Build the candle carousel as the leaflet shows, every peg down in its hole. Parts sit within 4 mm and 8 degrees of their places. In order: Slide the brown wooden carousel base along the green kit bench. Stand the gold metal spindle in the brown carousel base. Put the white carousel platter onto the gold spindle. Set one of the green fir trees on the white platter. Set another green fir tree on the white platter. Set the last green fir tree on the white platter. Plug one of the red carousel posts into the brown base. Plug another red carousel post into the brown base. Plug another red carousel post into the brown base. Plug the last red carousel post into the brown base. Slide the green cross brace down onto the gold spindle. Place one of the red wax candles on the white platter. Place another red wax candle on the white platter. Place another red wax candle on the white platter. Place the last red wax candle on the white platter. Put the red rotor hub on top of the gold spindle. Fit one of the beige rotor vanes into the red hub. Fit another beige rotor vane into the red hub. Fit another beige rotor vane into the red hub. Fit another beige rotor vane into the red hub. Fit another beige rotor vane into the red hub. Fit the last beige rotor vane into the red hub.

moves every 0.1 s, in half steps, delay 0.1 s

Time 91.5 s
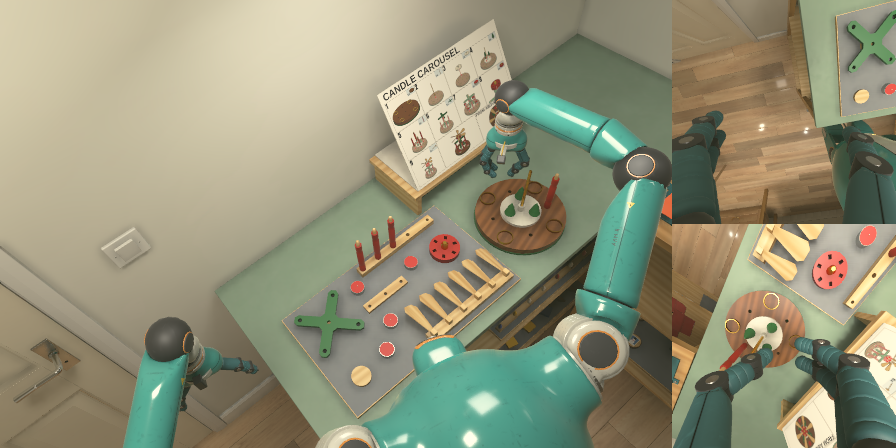C555 R563758459501600498405502531024t500479646i512520647m488520646e607697403 L407743329500600500593500537126t500575645i512426647m488426647e402710259

R390512478
R392510477e429492516
R392510477e424492512
R389510476501500502500e421498512
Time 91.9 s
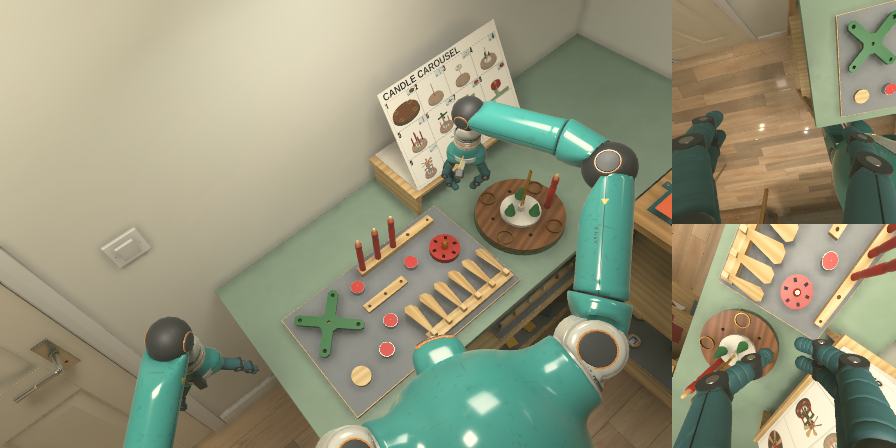C555 R539761454501600498405501531024t500479646i512520647m488520646e592696407 L407743329500600500593500537126t500575645i512426647m488426647e402710259

R389512476e418506512
R392512477e415508507
R392510477503500500500e413508501
R393512478e410514498
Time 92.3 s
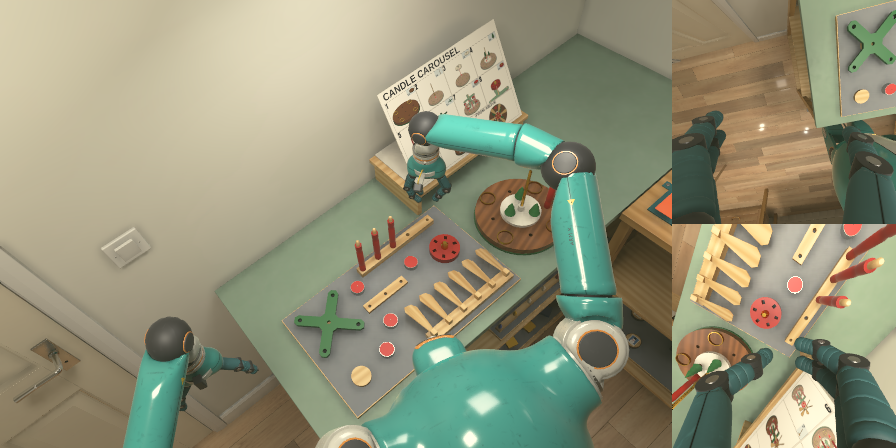C555 R515763449500600499405501531024t500479646i512520647m488520646e574697408 L407743329500600500593500537126t500575645i512426647m488426647e402710259

R400516478501500502500e415518497
R431524485e442518496
R464532492
R489522498
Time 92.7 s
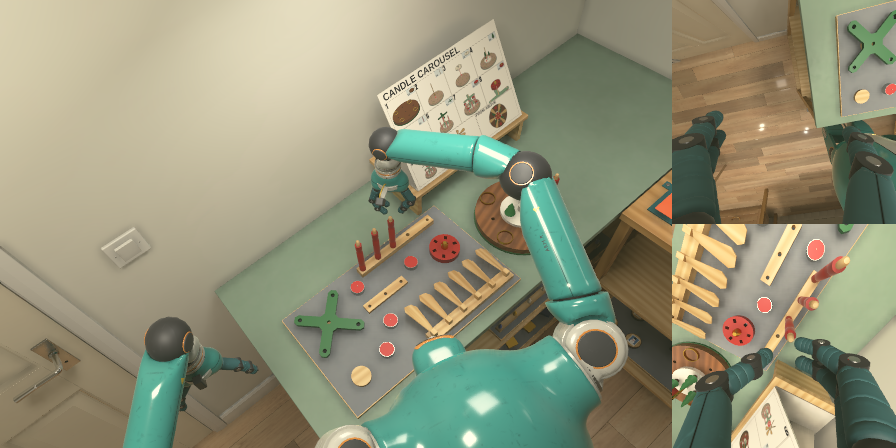C555 R497767445500600500405500532024t500479646i512520647m488520646e560701408 L407743329500600500593500537126t500575645i512426647m488426647e402710259

hold
hold
hold
R503516500
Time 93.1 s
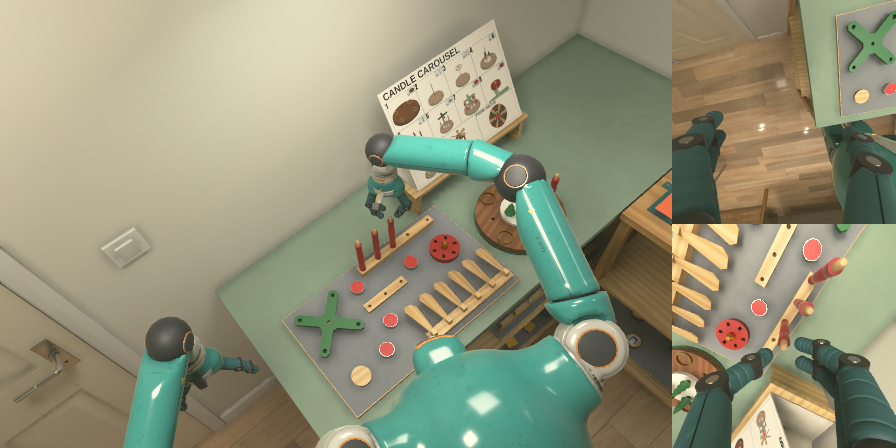C555 R497769445500600500405500532024t500479646i512520647m488520646e560702408 L407743329500600500593500537126t500575645i512426647m488426647e402710259

R506532501500498500500
R506544501
R503544500
R500540500
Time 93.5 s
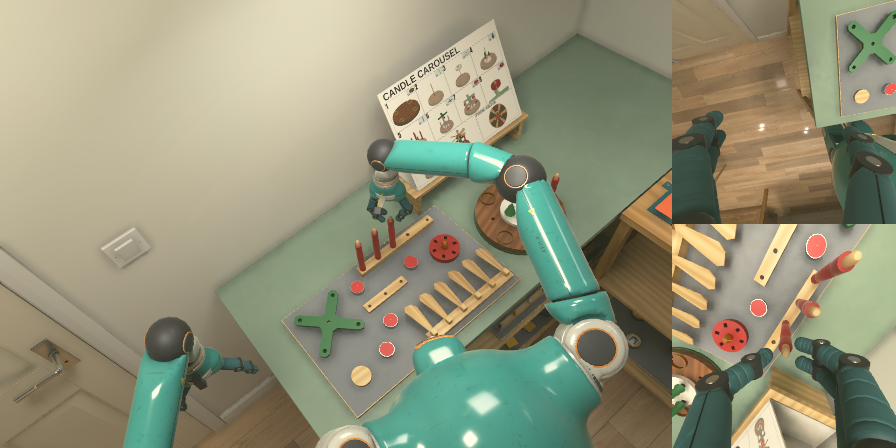C555 R497776445500600500405500531024t500479646i512520647m488520646e561706410 L407743329500600500593500537126t500575645i512426647m488426647e402710259

R499532498
R499518498
hold
hold
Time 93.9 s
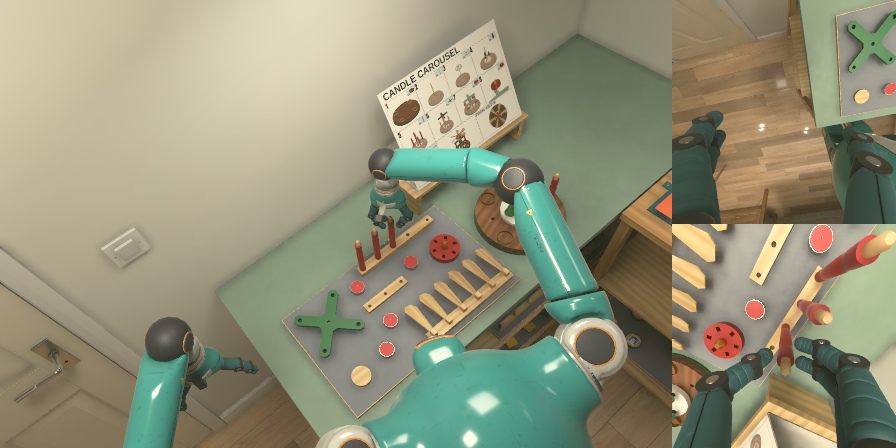C555 R497782445500600500405500531024t500479646i512520647m488520646e561708410 L407743329500600500593500537126t500575645i512426647m488426647e402710259

hold
Rt500507500i500495500m500496501
hold
Rt500507500i500495500m500496501
Ri500495500m500494500
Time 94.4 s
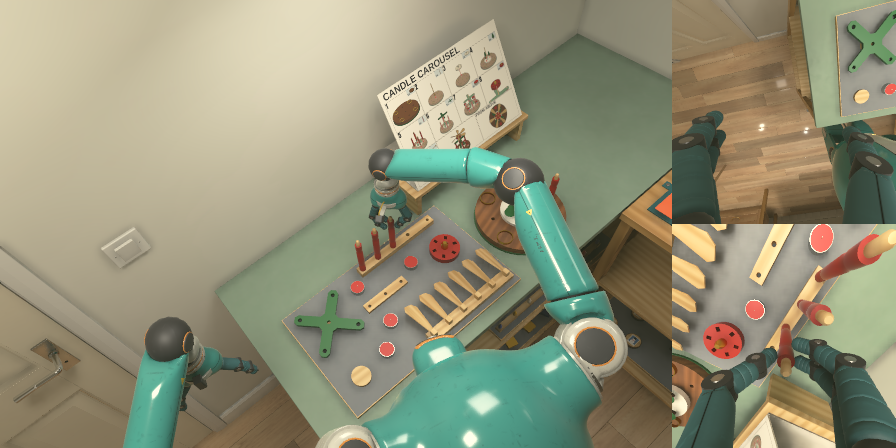C555 R497782445500600500405500531013t500486646i512515647m488517647e561708410 L407743329500600500593500537126t500575645i512426647m488426647e402710259

Rm500495499
Rt500502500i500496500m500495499
Rt500503499i500495499m500493498
Rt500505498i500494498m500491497
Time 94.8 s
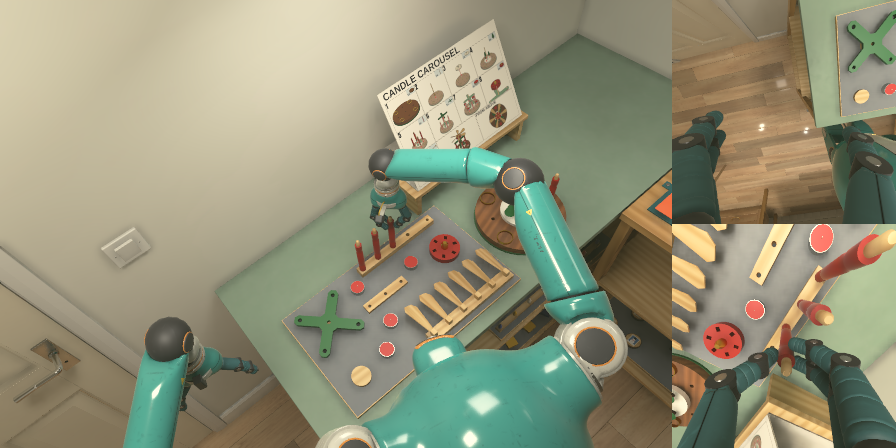C555 R497782445500600500405500531009t500486646i512512647m488512647e561708410 L407743329500600500593500537126t500575645i512426647m488426647e402710259

Rt500506497i500494497m500491496
Rt500508496
Rt500509496
Rt500511495i500496498
R500498500
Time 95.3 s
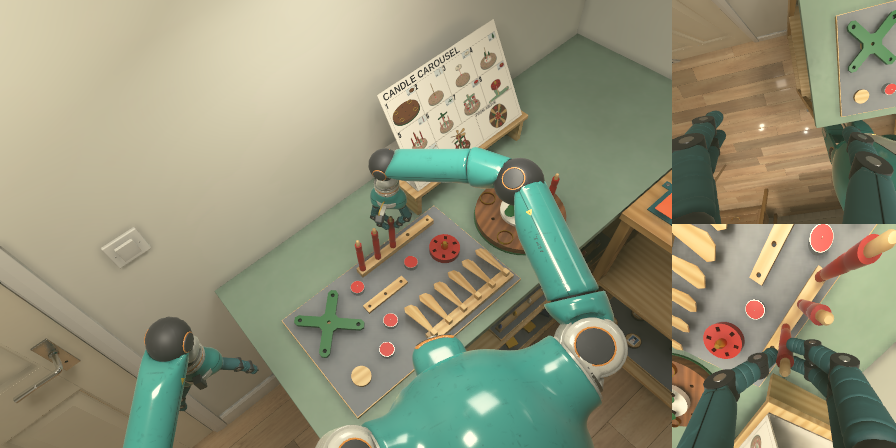C555 R497782445500600500405500531008t500486645i512511646m488511646e561708410 L407743329500600500593500537126t500575645i512426647m488426647e402710259

R500486500e499488496
R501470502e500480493
R503456500
R510448500
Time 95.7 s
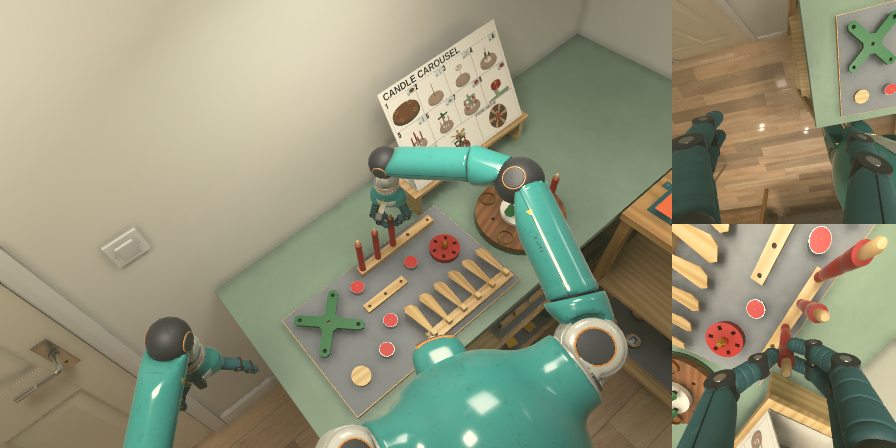C555 R497777445500600500405500531008t500487645i512512646m488512646e561704409 L407743329500600500593500537126t500575645i512426647m488426647e402711259

R538454501
R570466502
R595484503e587472499
R608496501e596476495
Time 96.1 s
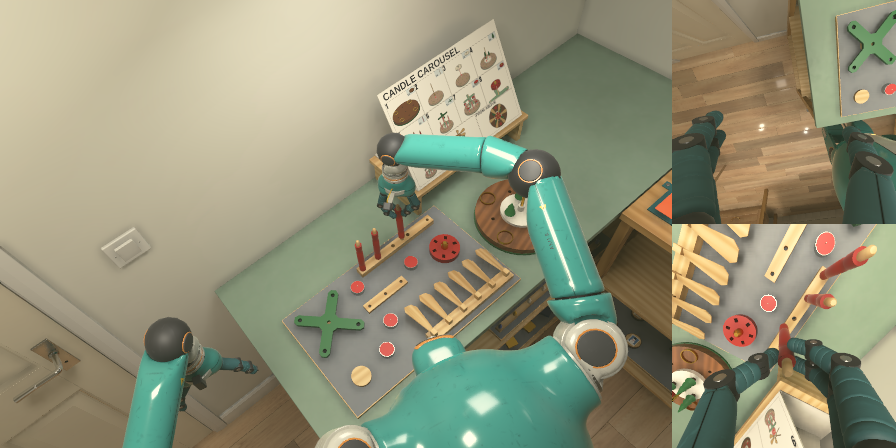C555 R508769445500600500405500531008t500487645i512512646m488512646e574699409 L407743329500600500593500537126t500575645i512426647m488426647e402711259

R613504500e598486493
R614504501499500498500e600494489
R614506501e595500486
R612502503e593502480
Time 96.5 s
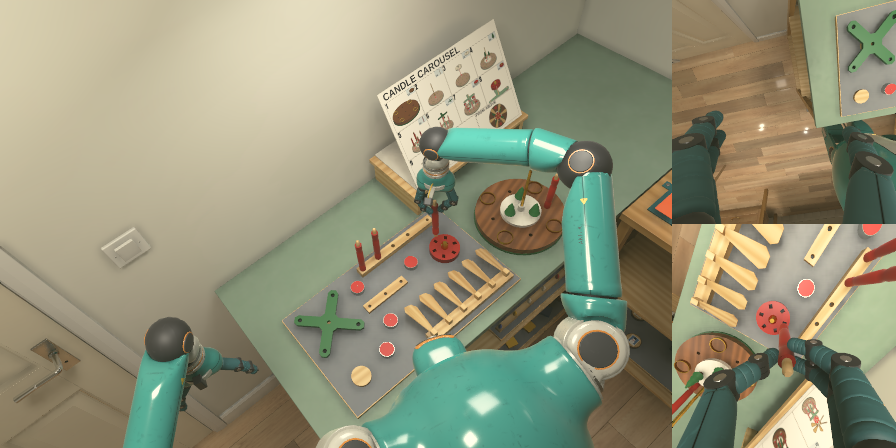C555 R532770446500600500405500531008t500487645i512512646m488512646e596697407 L407743329500600500593500537126t500575645i512426647m488426647e402711259

R612502503499500498500e588502474
R614506501e585508470
R614504501e583512467
R614504501e582516463
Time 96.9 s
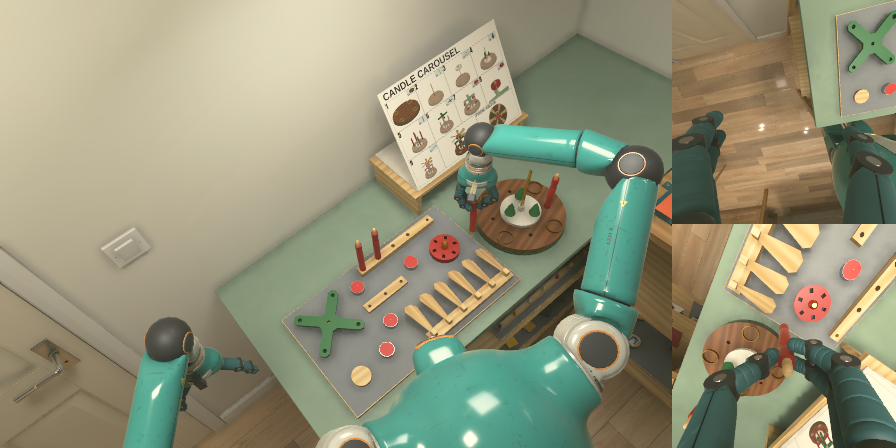C555 R557770446500600500405500531008t500487645i512512646m488512646e615698400 L407743329500600500593500537126t500575645i512426647m488426647e402710259

R612506503e575516460
R610506502499500498500
R604504501
R591510501
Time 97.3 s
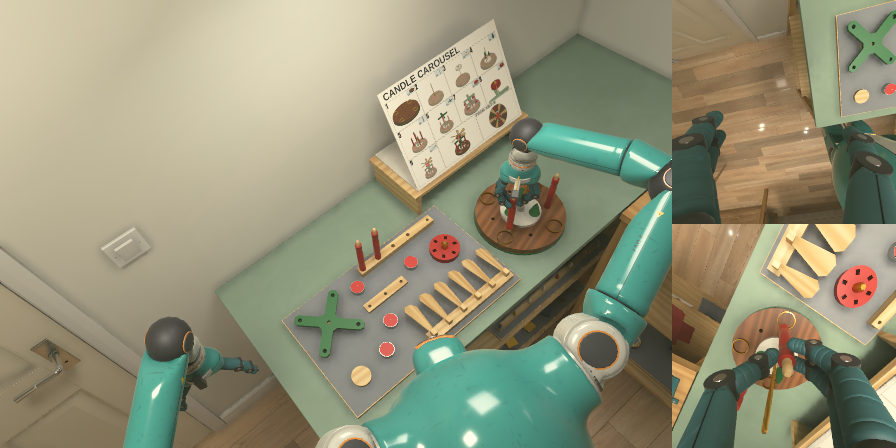C555 R581772446501600499405501531008t500487645i512512646m488512646e631702391 L407743329500600500593500537126t500575645i512426647m488426647e402711259

R560520500
R528528501
R508520501
hold
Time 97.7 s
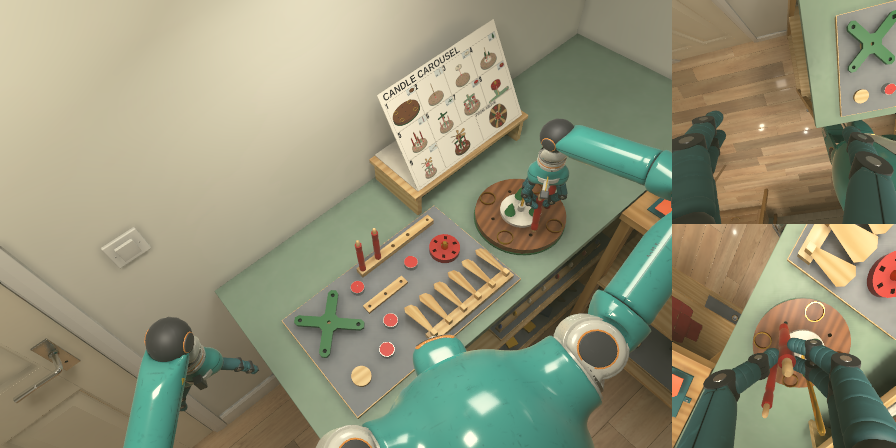C555 R592776446501600499405501531008t500487645i512512646m488512646e635705389 L407743329500600500593500537126t500575645i512426647m488426647e402711259

hold
hold
R499506498501500504500
R500510497502500506500
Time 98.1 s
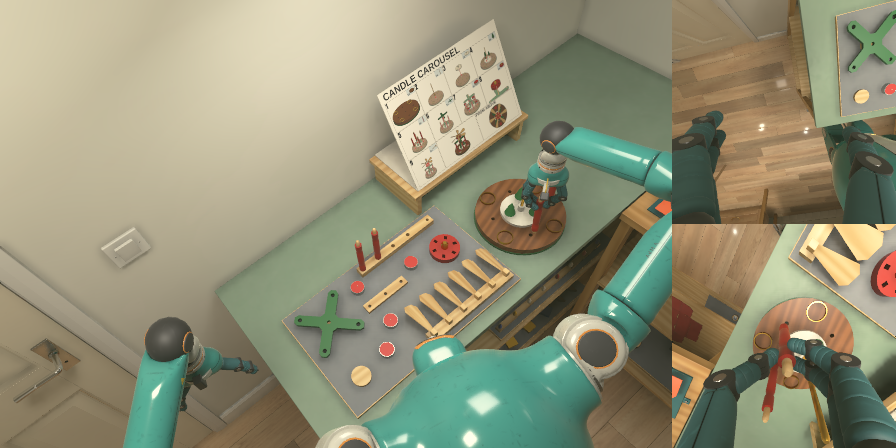C555 R592777446501600499405501531008t500487645i512512646m488512646e635705388 L407743329500600500593500537126t500575645i512426647m488426647e402711259

R502510496503500508500
R502508499503500508500
hold
hold
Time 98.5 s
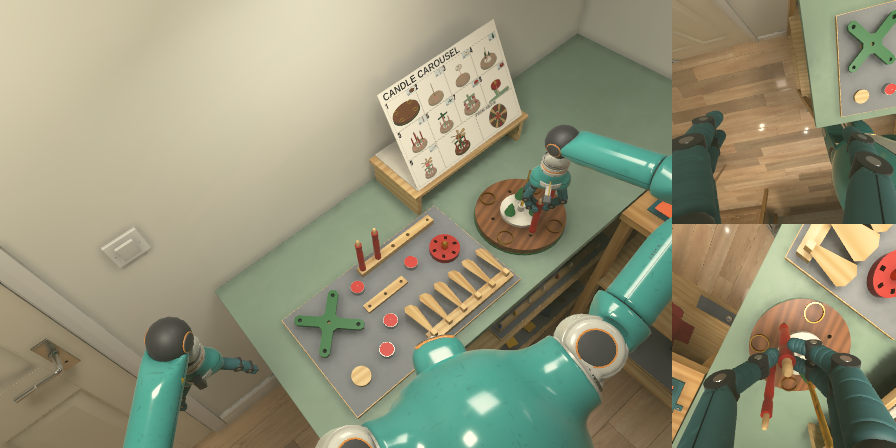C555 R592779446496600501405496531008t500487645i512512646m488512646e638706387 L407743329500600500593500537126t500575645i512426647m488426647e402711259

hold
R500506500
R500510500
R500516500
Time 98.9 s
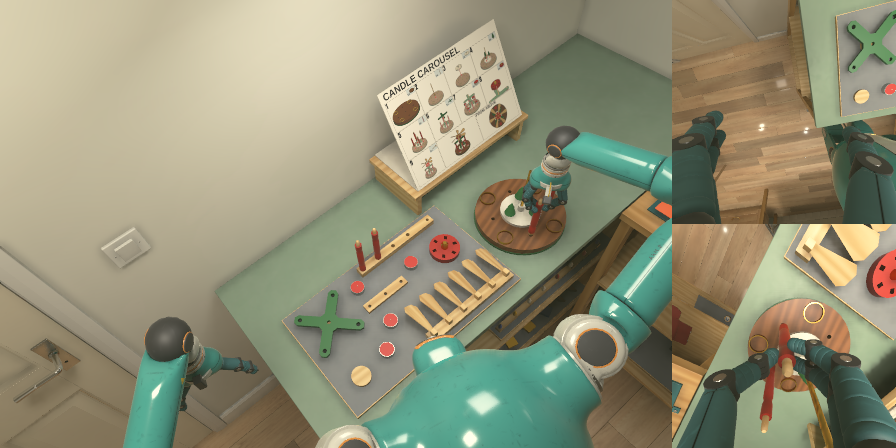C555 R592780446496600501405496531008t500487645i512512646m488512646e637707387 L407743329500600500593500537126t500575645i512426647m488426647e402711259

R499518498
R499520498
R500518500
R500512500
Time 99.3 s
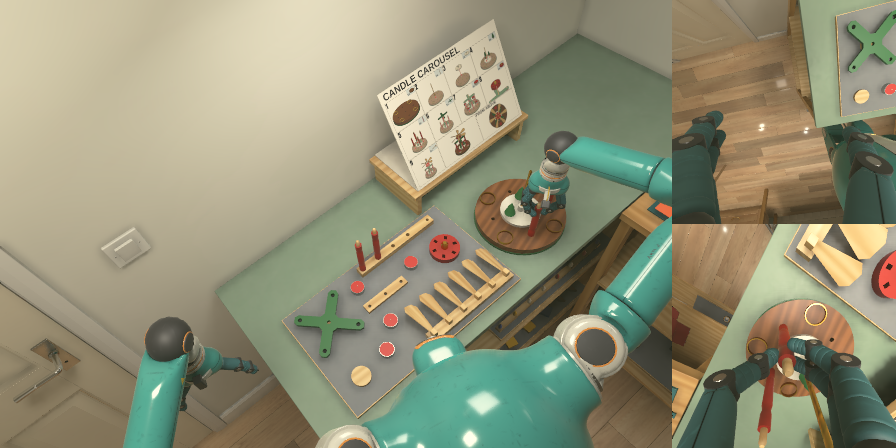C555 R592784446496600501405496531008t500487645i512512646m488512646e637707388 L407743329500600500593500537126t500575645i512426647m488426647e402711259

hold
R500504500
hold
Rt500500501i500499500m500499500
Ri500499500m500499500
R501502502t500499500i500501500m500501500
